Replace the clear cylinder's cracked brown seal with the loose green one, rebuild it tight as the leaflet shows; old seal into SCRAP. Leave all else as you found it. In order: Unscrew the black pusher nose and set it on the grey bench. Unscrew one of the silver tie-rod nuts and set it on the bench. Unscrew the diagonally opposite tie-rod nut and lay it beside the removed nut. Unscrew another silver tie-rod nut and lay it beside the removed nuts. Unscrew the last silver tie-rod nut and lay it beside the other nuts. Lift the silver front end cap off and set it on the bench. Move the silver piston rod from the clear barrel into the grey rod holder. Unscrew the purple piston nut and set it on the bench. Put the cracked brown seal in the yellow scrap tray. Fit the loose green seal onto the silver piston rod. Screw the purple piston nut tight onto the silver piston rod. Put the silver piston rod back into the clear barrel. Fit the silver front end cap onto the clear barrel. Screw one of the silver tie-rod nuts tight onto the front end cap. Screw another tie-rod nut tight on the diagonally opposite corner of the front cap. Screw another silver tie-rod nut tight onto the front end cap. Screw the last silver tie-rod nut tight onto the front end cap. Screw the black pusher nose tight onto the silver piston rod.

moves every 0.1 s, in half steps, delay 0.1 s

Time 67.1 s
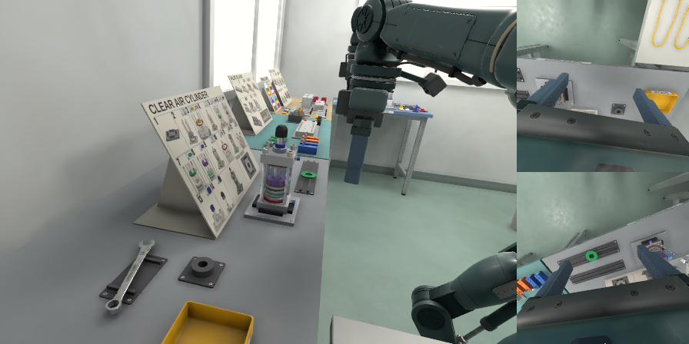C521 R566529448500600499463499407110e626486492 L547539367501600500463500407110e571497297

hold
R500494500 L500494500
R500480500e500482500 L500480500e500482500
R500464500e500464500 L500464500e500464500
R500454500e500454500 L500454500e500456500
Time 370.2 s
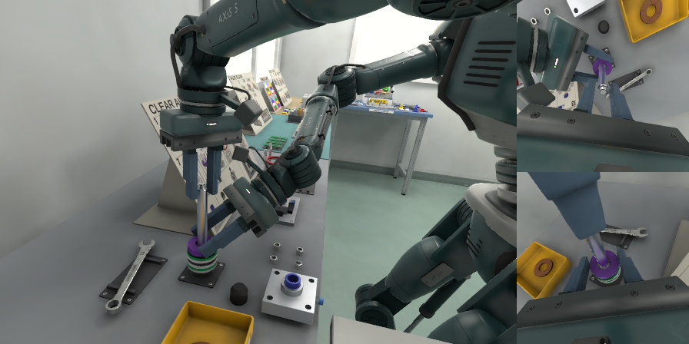C521 R483572357424555466459500591047e552513439 L485551359500600500410500456025e530479300

L500500500499618498500
L498500501500618500500
L500502500500616500500e501504497
L500502500497616499500
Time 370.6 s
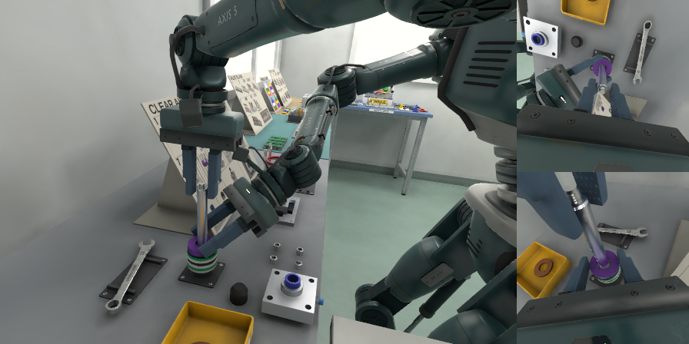C521 R483572357424555466459500591047e552513439 L485551359500600500415500552025e530480300

L498500501497618499500
L500502500499618498500e501506497
L499500498500616500500
L500500500500616500500e501502497
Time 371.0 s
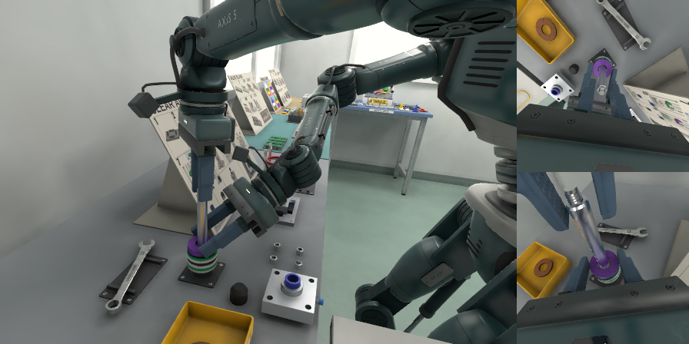C521 R483572357424555466459500591047e552513439 L485551359500600500476500597025e530481300

L500500500499590498475
L500500500499542498500
L500502500500510500500
hold
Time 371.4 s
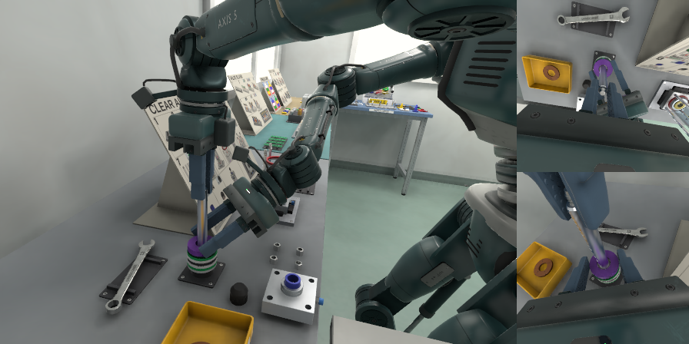C521 R483572357424555466459500591047e552513439 L485551359500600500528500596015e530482300

L500502500500474500500
L500502500500426500500e502494499
L498502501501394502500
L498502501501382502500
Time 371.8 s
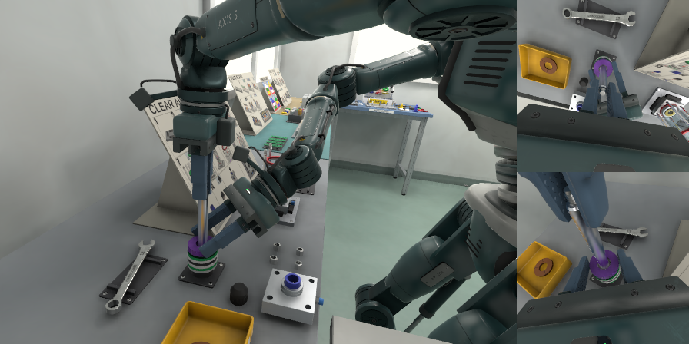C521 R483572357424555466459500591047e552513439 L485551359500600500492500600015e530481300

R499504498 L500502500501382502500e499494503
L498502501501384502500
L498502501503384501500e499492503
L498502501503382501500
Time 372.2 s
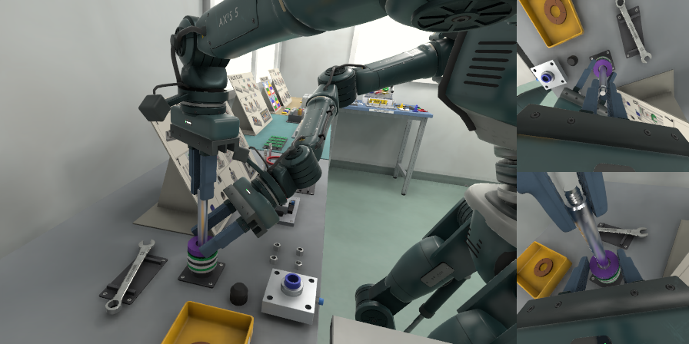C521 R483572357424555466459500591047e552513439 L485551359500600499417500556015e530480300

L498502501501382502500
L498502501501382502500e499496503
L496502502502382504500
R499504498 L496502502502382504500e499494503
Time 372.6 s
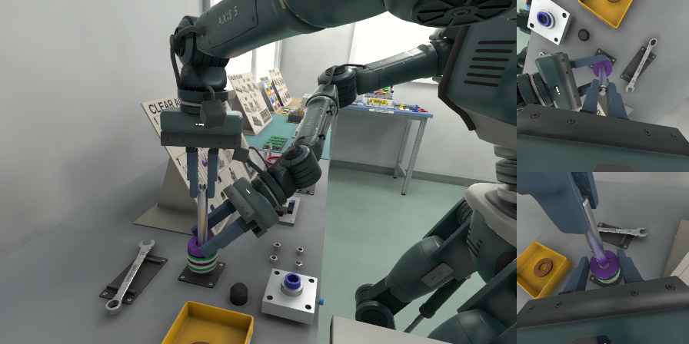C521 R483572357424555466459500591047e552513439 L486551359501600499404500470015e530479300

L496502502502382504500
L496502500502384504500e501488502
L496502500502382504500
L496502500501382502500
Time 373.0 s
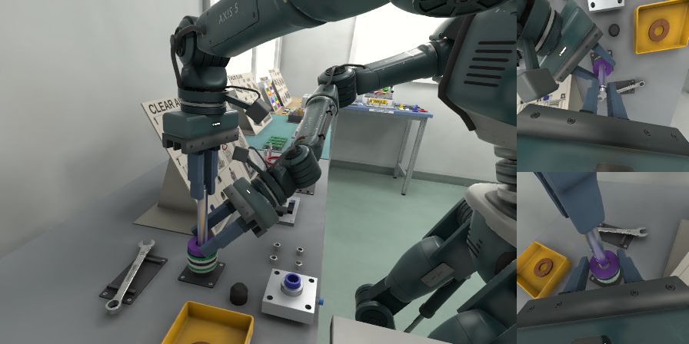C521 R483572357424555466459500591047e552513439 L486551359500600500463500407015e530477301

L496502500501384502500e501492502
L497502499502382504500
L497502499501382502500
L497502499501384502500e501492502
